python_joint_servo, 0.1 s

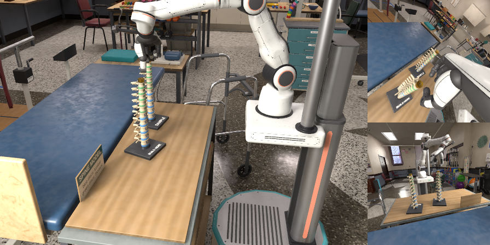R joints -23 22 79 -69 106 71, 645 105 419, 0 1 -100, 23 -97 -1, 24, tips 24 35 155, 24 98 157, 8 62 105, -14 57 94, -30 56 84. Torso joints 574. Base. Camera 254 1429 903, 14 -87 -48, -99 -16 0
arm.servo_j([-0.402, 0.381, 1.372, -1.211, 1.845, 1.233])
arm.gripper.move(0.024)
arm.move_thumb(0.024, 0.035, 0.155)
arm.move_index(0.024, 0.098, 0.157)
arm.move_middle(0.008, 0.062, 0.105)
arm.move_ring(-0.014, 0.057, 0.094)
arm.move_little(-0.030, 0.056, 0.084)
torso.move(0.574)
base.move(0.000, 0.000, 0.000)

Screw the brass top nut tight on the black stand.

arm.servo_j([-0.418, 0.278, 1.446, -1.233, 1.896, 1.200])
arm.move_index(0.024, 0.098, 0.156)
arm.move_little(-0.030, 0.055, 0.084)
